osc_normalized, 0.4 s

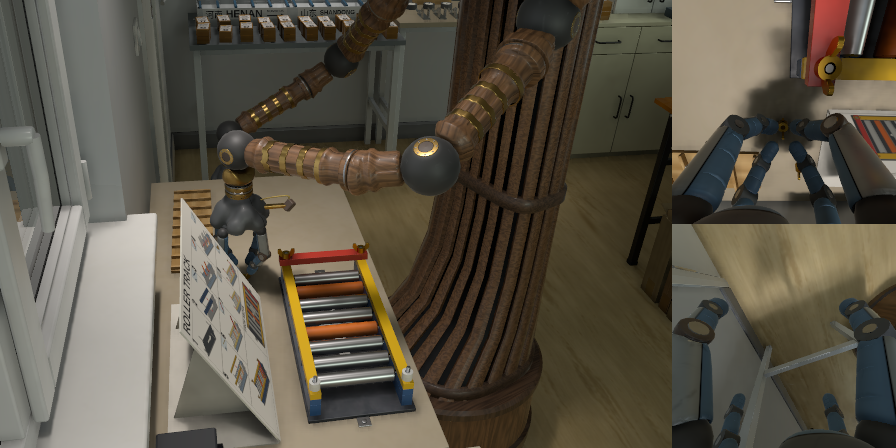R 417 -621 559, 0 0 -100, 0 100 0, 195, tips 0 -110 179, 109 0 179, 0 109 179, -109 0 179. L 697 12 827, 0 1 -100, -40 92 0, 30, tips 0 25 179, 24 0 178, 0 -25 178, -24 0 179. Base. Camera 1288 1249 1753, -48 -71 -51, -84 55 3

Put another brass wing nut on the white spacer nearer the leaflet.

[0.000, 0.000, 0.000, 0.000, 0.000, 0.000, -1.00, 0.000, 0.000, 0.000, 0.000, 0.000, 0.000, 0.000, 0.000, 0.000, 0.000, 0.000, 0.000, 0.005, 0.002, -0.133, 0.000, 0.000, 0.000, 0.69, 0.000, 0.000, 0.000, 0.000, 0.000, 0.000, 0.000, 0.000, 0.000, 0.000, 0.000, 0.000, 0.000, 0.000, 0.000]
